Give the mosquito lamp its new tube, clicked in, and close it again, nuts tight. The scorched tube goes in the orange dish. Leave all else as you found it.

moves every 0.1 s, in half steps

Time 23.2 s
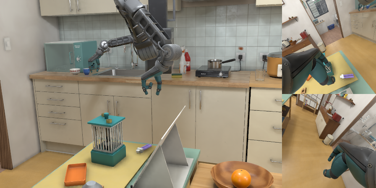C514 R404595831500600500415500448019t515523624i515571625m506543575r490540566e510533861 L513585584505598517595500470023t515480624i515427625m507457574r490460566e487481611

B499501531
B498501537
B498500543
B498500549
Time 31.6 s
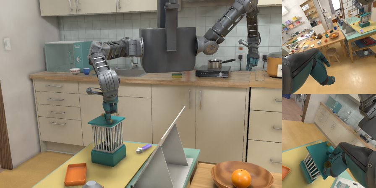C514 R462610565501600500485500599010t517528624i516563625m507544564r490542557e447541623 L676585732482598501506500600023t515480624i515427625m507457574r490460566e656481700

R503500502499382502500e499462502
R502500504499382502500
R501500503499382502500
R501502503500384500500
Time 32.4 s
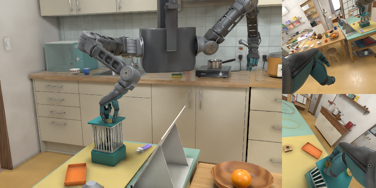C514 R462610565500600500403500477010t517529624i516564626m507545564r490542557e433528632 L676585732482598501505500600023t515480624i515427625m507457574r490460566e656481700

R500502504501382498500t497512497i501487496m500501499r500501499e409526576
R500502504499382497500
R498502503499382497500
R498500503498384499500
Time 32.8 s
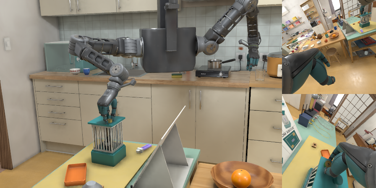C514 R462610565499600501451501413011t517529624i515564625m507546563r490543556e417533648 L676585732482598501505500600023t515480624i515427625m507457574r490460566e656481700

R498500503497394498500
R498500503497432498500
hold
R499500502499494497500
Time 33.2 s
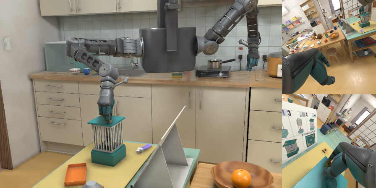C514 R462610566499600500488500401010t516530624i515565625m507546563r490543556e410536658 L676585732482598501505500600023t515480624i515427625m507457574r490460566e656481700

R499500502
R499500502
hold
Rt498508498i502489497
R498500499t499503499i500496499
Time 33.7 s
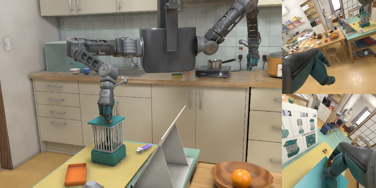C514 R462610566500600500489500401011t516530624i515565626m507546563r490543556e410536658 L676585732482598501505500600023t515480624i515427625m507457574r490460566e656481700

R499498495t500499500i500501500
R500490496t500497500i500503500e500504500
R499484497500506500500t500496500i500506500e500506500
R501486498500542500500
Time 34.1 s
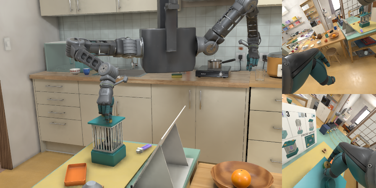C514 R461609565500600501484501401017t517525624i515569625m507546563r490543556e410537658 L676585733482598501506500600023t515480624i515427625m507457574r490460566e656481700

R503492499500582500500
R505496499497604501500t499499500m500499504r500498504
R504496498497608501500m500498507r500497506
R503496499499610502500i500499500m500498507r500497507
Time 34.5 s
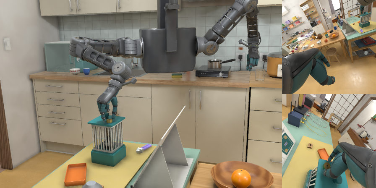C514 R462608565501600500423501436018t516524624i515571625m507544568r490541560e418535646 L676585733482598501506500600023t515480624i515427625m507457574r490460566e656481700

R503496499501610503500m500500506r500499506e572488426
R503496499501608503500m500500505r500500504
R502496497499608502500m500500502e573500439
R503498499499610502500m500500502r500500501
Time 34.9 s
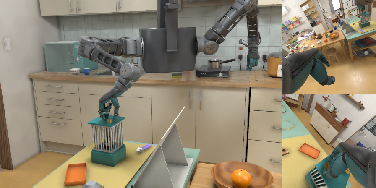C514 R462607565501600500400501508018t516524624i515570625m507543573r490540565e432534632 L676585733482598501506500600023t515480624i515427625m507457574r490460566e656481700

R503496499501608503500r500500501e562514458
R502498501502608501500e561500464
R501496498500608500500
R500494496499608502500
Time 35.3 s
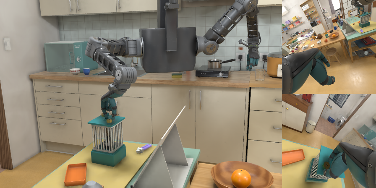C514 R462606565500600500435500576018t516524624i515570625m507543574r490540566e444535625 L676585733482598501506500600023t515480624i515427625m507457574r490460566e656481700

R500498500502600501500
R502500501502564501500
R500500500500524500500
hold
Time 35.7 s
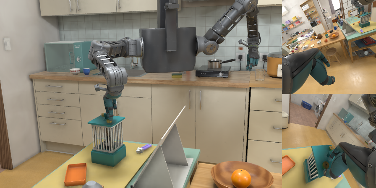C514 R463606565500600500468500595018t516524624i515570625m507543574r490540566e448540623 L676585733482598501505500600023t515480624i515427625m507457574r490460566e656481700

hold
hold
R500500500500542500500
R500498500500586500500
